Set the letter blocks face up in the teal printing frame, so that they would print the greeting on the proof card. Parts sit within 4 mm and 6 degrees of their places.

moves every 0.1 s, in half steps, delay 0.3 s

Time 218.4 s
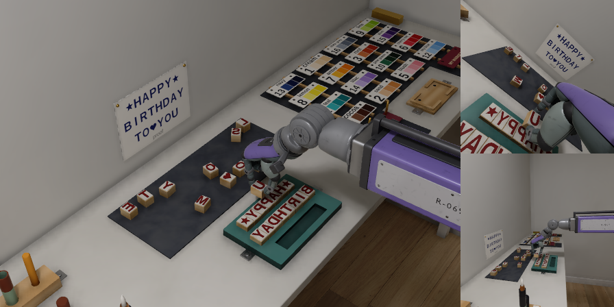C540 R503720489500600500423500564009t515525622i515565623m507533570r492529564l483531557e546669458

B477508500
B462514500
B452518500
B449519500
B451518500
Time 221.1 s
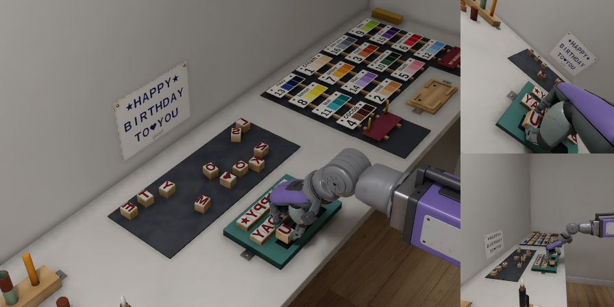C540 R515724459500600500423500564009t516525622i515565623m507533570r492529564l483531556e558673428

R501508498
hold
hold
hold
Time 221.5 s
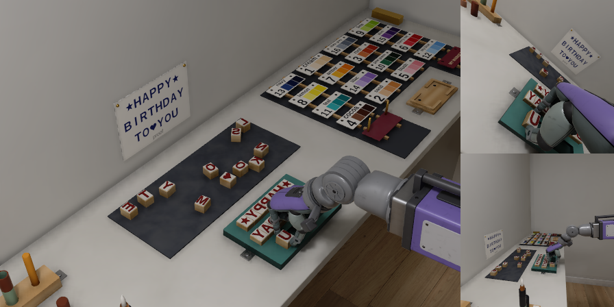C540 R515727459500600500423500564009t516525622i515565623m507533570r492529564l483531556e558675428

R501502498t501509498i501493499
R501506498t500503499i500498499r500500499
Rt500499500i500501500r500500501
Rr499500500
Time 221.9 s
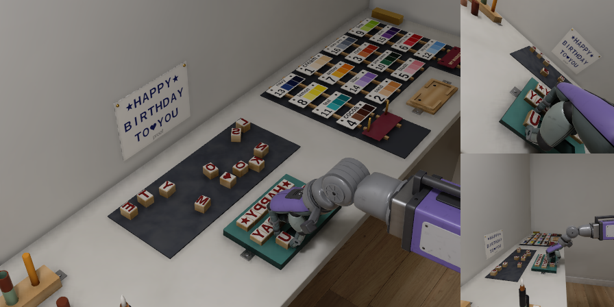C540 R515728459500600500423500564009t516525622i515565623m507533570r492529564l483531556e558675428

Rt500499500i500501500r500500499
Rt500499500r500500499
R504500498t501497500i500503500
R505500496t501495500i500504500
R506498495t501494500i500505500
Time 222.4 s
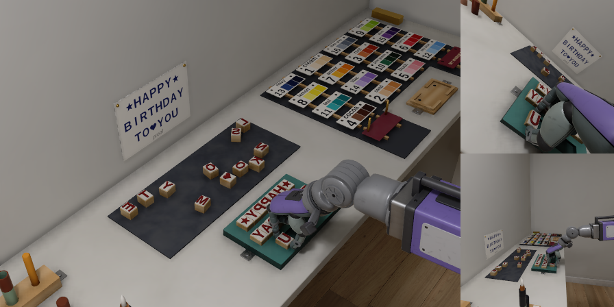C540 R515729459500600500423500564011t516523622i515567623m507533570r492529564l483531556e558676428

R505494496t500494500i500502500
R504486498t500499500
R502476501t500502500i500499500
R493466510t500504500
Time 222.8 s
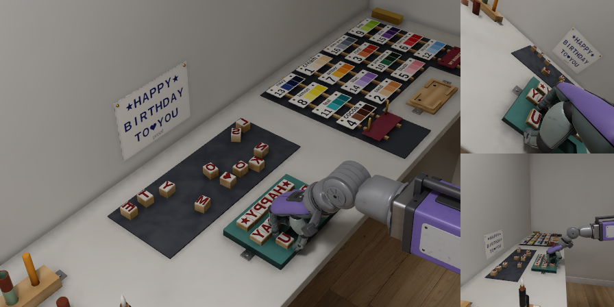C540 R516729458500600500423500564019t516518622i515572623m507533570r492529564l483531556e559676427

R479460522500502500500i500501500m500500503r500500503l500500502
R457468543500504500500t499502500i500502500m500502506r499501506l499500508
R438482559500506500500m500501507l500500506
R424494574500508500500m499503511l500501509
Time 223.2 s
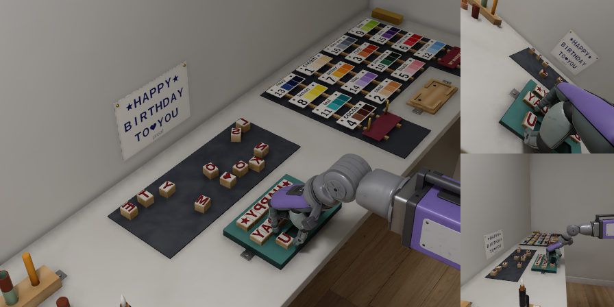C540 R514723460500600500423500564016t517521622i515571623m507533571r492529565l483531556e557671429

R419498577500510500500r500501503
R417498581500510503500m500502505r500501503l500501505
R417498581500510503500m500501503r500501503l500501504
R417498581502510501500m500501503r499501503
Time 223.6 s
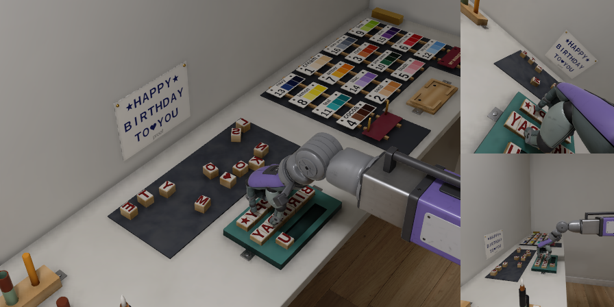C540 R501721472501600500426501568018t516521622i515573623m506535582r492530572l482531565e543670441

R417500581502510501500
R418500576502508501500r500500502l500501502
R422502574502508501500m500500501
R429504567502508501500m500500501r500500501l500500502
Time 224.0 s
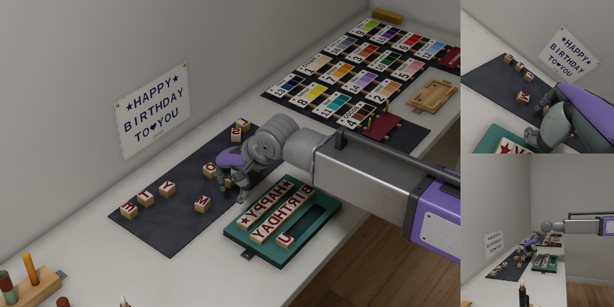C540 R484721488500600500431500572018t516521622i515573623m506536585r491531576l482532568e525670455

R441508558502508501500
R462510539
R478510524
R493506510
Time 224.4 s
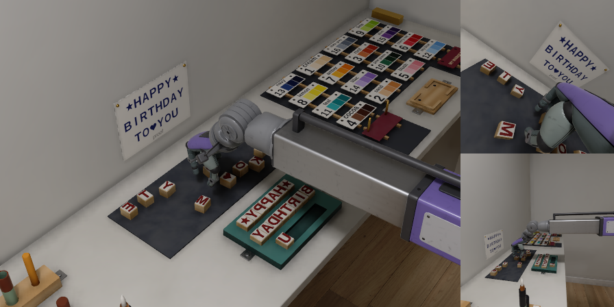C540 R470722501500600500435500576018t516521622i515573623m506536587r491531578l481532570e510671467

hold
hold
hold
hold
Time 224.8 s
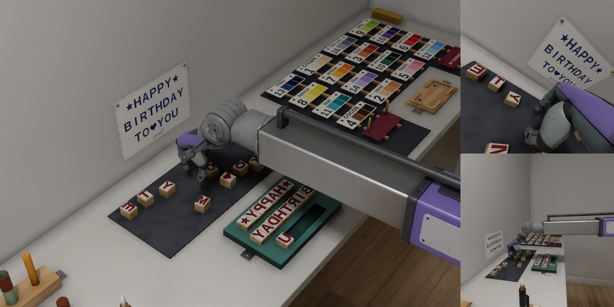C540 R467724504500600500435500576018t516521622i515573623m506536587r491532578l481532570e507672469

R503490500
R503482500
R503466500
R506454502
R518446513500492500500
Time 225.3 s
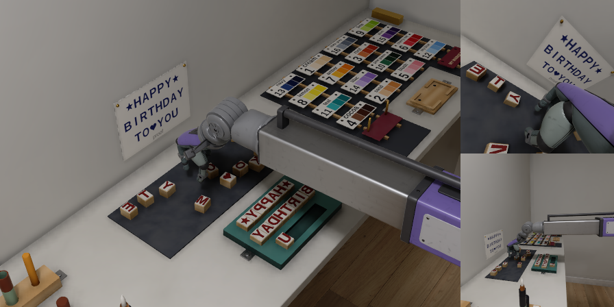C540 R467723504500600500435500576018t516521622i515573623m506536587r491532578l481532570e507671469

R532446523500482500500
R540464529499476502500t499501500
R540482529499476502500
R532496523500482500500
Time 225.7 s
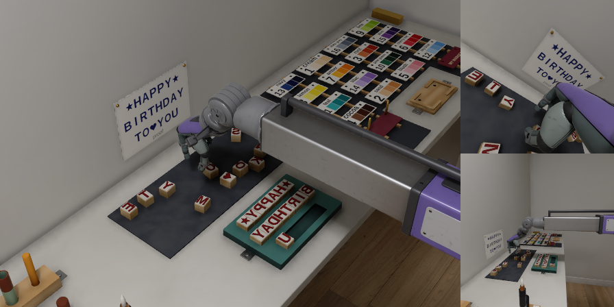C540 R469714506500600500432500573018t516521622i515573623m506536587r491532578l481532570e510664472

R523498516500490500500
R513498507500496500500
hold
hold
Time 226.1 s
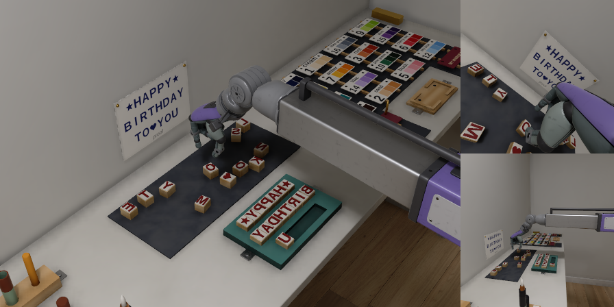C540 R475712511500600500423500564018t515522622i515573623m506536587r491532578l481532570e518662478

hold
R502506501500502500500
R501518506500506500500
R501538513500514500500
R503550517500520500500
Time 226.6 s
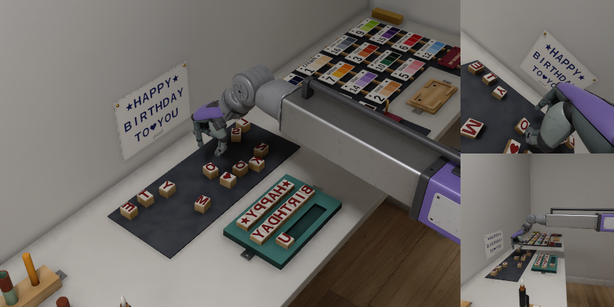C540 R476712511500600500423500564018t515522622i515573623m506536587r491532578l481532570e518662479

R503550517500520500500
R502538511500516500500
R501520506
R502506501500504500500
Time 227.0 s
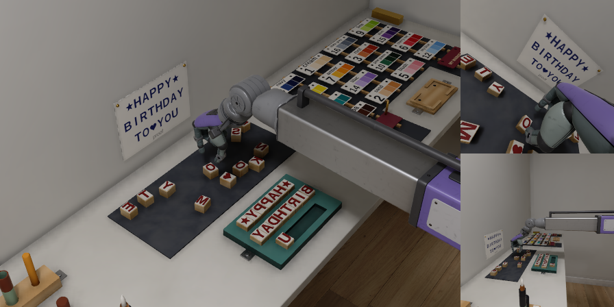C540 R476721514500600500430500572018t515522622i515573623m506536587r491532578l481532570e516670479

hold
R503496500
hold
R503504500500502500500
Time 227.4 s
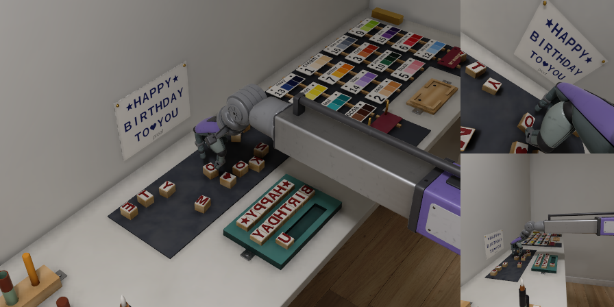C540 R476724515500600500433500575018t515522622i515573623m506536587r491532578l481532570e515672479

R503518500500506500500
R503526500
R503528500502504501500
R503520500
hold
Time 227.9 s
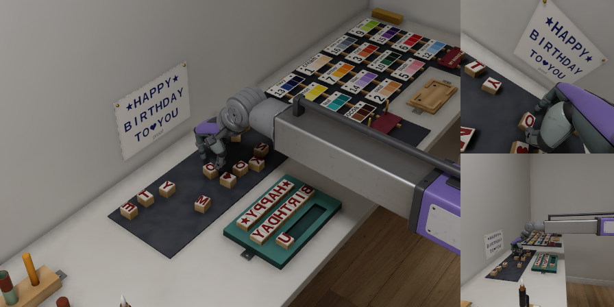C540 R476726515500600499435500576018t515522622i515573623m506536587r491532578l481532570e515675479

hold
hold
hold
hold
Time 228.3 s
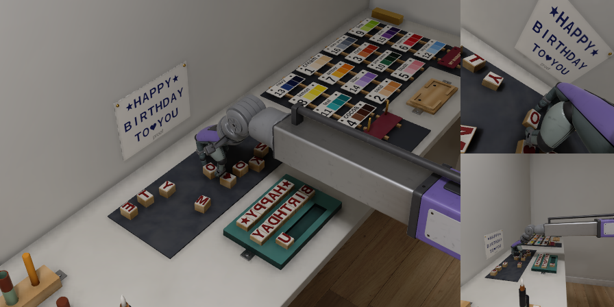C540 R476730515500600500436500577018t515522622i515573623m506536587r491532578l481532570e515678479

Rt500502500i500496500
Rt500504501i500495500
Ri500494500
Rt500504500i500494499
Rt500505499i500494499
Rt500504499i500496500
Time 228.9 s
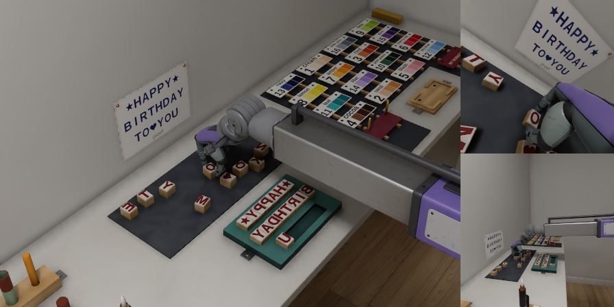C540 R476730515500600500436500577013t515525622i515569623m506536587r491532578l481532570e515678479

Rt501509498i501492499m500499498r500499497l501500498
Rt501513496i502487498m500498496r500499496l502499496
R503494500m500498496r500499496
R503486500t501514496i502486497m500498496r500499496l502500496
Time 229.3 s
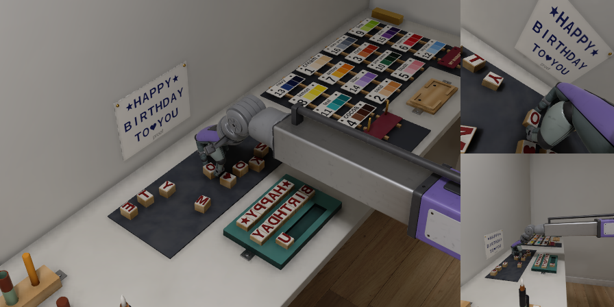C540 R476730515500600500436500577011t515526622i515567623m506536586r491531578l482532570e515678479

R504470498m500498496r500499496l502500496
R505454496i502488497m500499496r500499496
R518448479500498500500m500499496r500499496l501499496
R540454455500494500500m500499496r500499496l500499496
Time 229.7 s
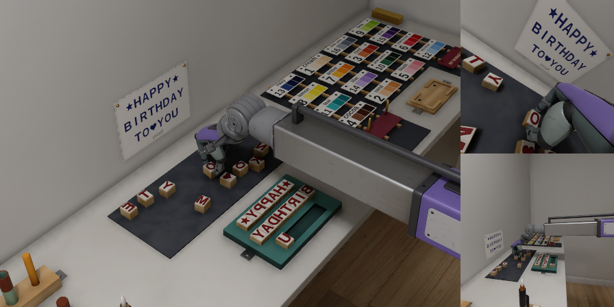C540 R476727515500600500436500577009t515526622i515566623m506534581r491530573l483531564e515676478

R562470429500492500500t502514496m500499496r500499496
R577484415498492499500m501499496r500499496l500500497
R579494409498492499500m501499496r500500496
R580496407498490499500
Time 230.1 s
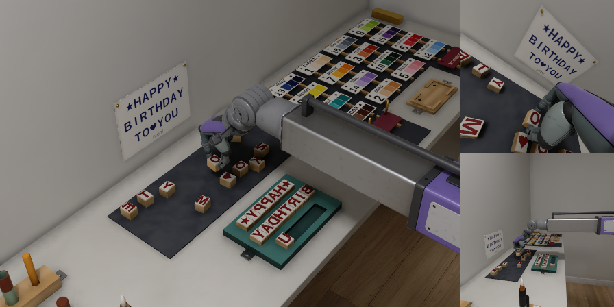C540 R482719508500600501434499575008t515526622i516566623m506533577r492529569l483530560e522669472

R580498407500490500500m500500497r500500496l501501499
R582498407500490500500
R581500408498490499500
R582500407498490499500m500501498
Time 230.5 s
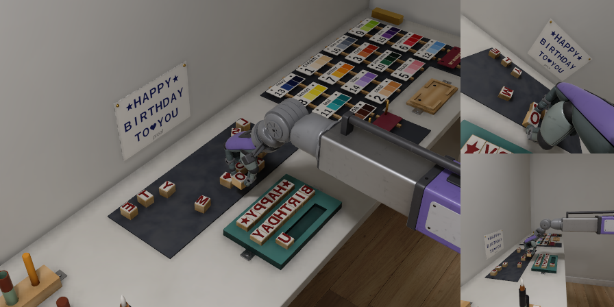C540 R497719490500600501429500571007t515527622i516567623m507532573r492529566l483531557e538668455

R576502412498490499500
R568506423497492500500
R552510442498494499500
R534512463
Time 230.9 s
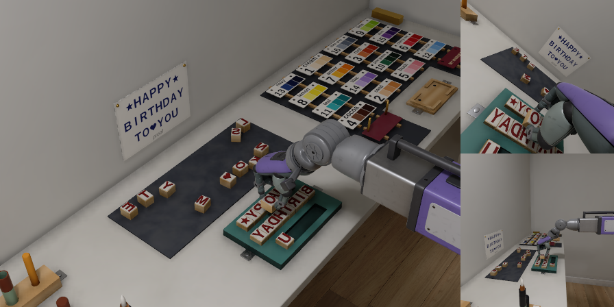C540 R512719472500600501425499566008t515527622i516567623m507533570r492528565l484531556e554668439

R517510480500498500500
R507506493
hold
R502498501498500499500
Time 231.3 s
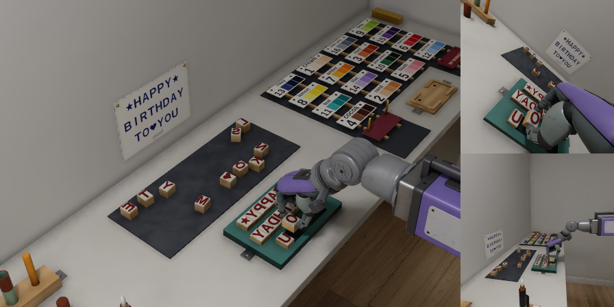C540 R519721464500600500423500564008t515527622i516567623m507533570r492528565l484531556e562670432

hold
hold
R502510501
R502522501
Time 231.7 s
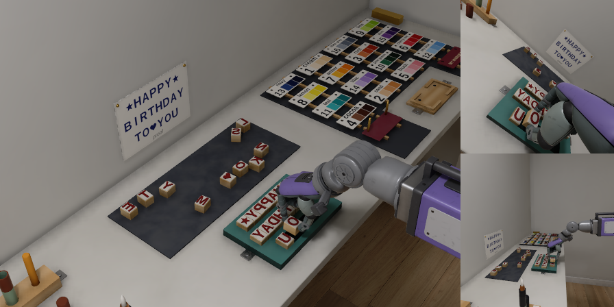C540 R519721464500600500423500564008t515527622i516567623m507533570r492528565l484531556e562670432

R502526501
R503522500
R503516500
R501512498
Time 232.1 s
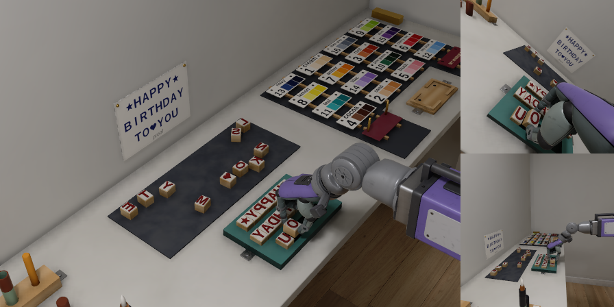C540 R519725464500600500423500564008t515527622i516567623m507533570r492528565l484531556e562673432

hold
hold
hold
R501504498t502510497i501490498
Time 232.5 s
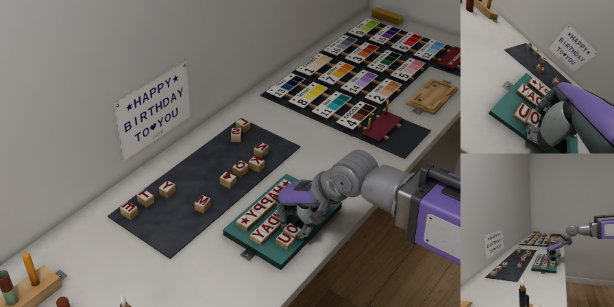C540 R519728464500600500423500564008t515527622i516567623m507533570r492528565l484531556e562675432

R501508498t501503499i500497499r500500499
Rt500499500i500501500r500500501
Rr499500500
Rt500499500r500500499
Rt500498500i501500500r500500499
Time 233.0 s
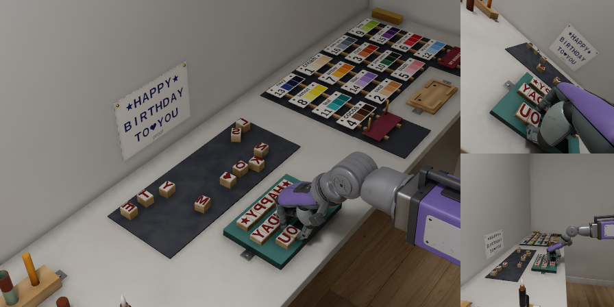C540 R519729463500600500423500564009t515527622i516568623m507533570r492528565l484531556e562676432

R501500498t500497500i500501500
R502500497t500497500
R504498498
R504494498t500497501
